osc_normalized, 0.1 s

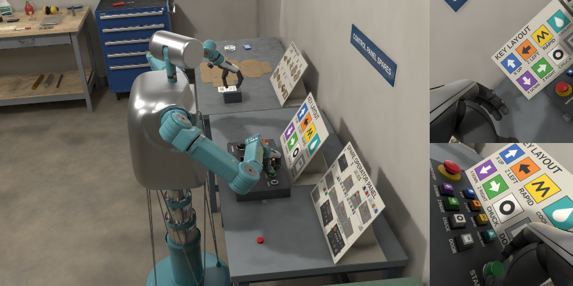R 434 -8 82, 0 0 -100, 86 50 0, 12, tips 15 28 124, 15 66 125, 6 44 67. L 309 424 318, 0 0 -100, -100 -1 0, 38, tips 15 -20 124, 24 -73 126, 6 -74 125. Base. Camera 124 -1700 1304, 3 85 -53, 100 -7 -6

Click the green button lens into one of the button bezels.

[0.000, 0.000, -0.005, 0.000, 0.000, 0.000, 1.00, 0.000, 0.000, 0.000, 0.000, 0.000, 0.000, 0.000, 0.000, 0.000, 0.000, 0.000, 0.000, 0.000, 0.000, 0.000, 0.20, 0.000, 0.000, 0.000, 0.000, 0.000, 0.000, 0.000, 0.000, 0.000, 0.000, 0.000, 0.000]
